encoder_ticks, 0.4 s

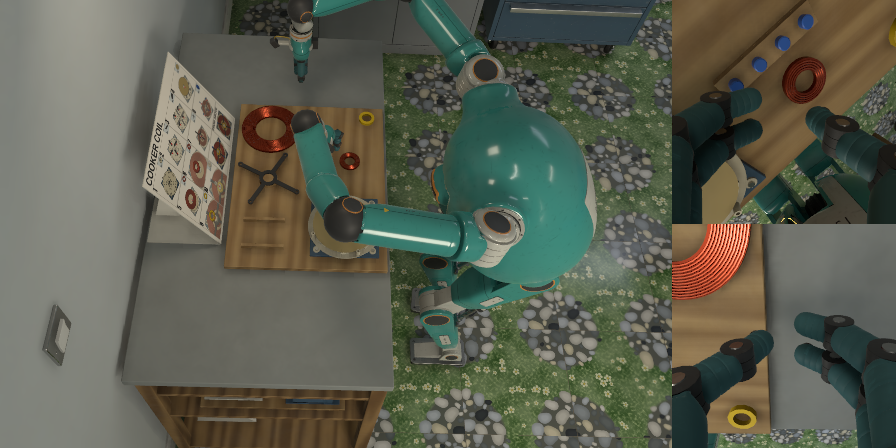R joints 119 82 -87 87 105 -87 113, 558 -348 126, 0 1 -100, 13 -99 -1, 13, tips 0 -16 145, 12 15 147, -12 14 147. L joints 129 40 -91 89 -52 65 -58, 449 -84 116, -25 -34 -91, -52 -74 42, 28, tips 0 23 145, 12 -22 147, -12 -22 146. Torso joints 382. Base. Camera 410 985 1552, 0 -51 -86, -100 -8 4
3399,2980,1054,3041,3241,1053,3338,13,0,-16,145,12,15,147,-12,14,147,3516,2507,1010,3062,1461,2788,1384,28,0,23,145,12,-22,147,-12,-22,146,382,0,0,2048

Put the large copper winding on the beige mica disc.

3306,2928,1098,2861,3387,1109,3214,13,0,-16,145,12,15,147,-12,15,147,3471,2468,1018,2922,1471,2759,1408,18,0,18,145,12,-17,147,-12,-17,146,382,0,0,2048
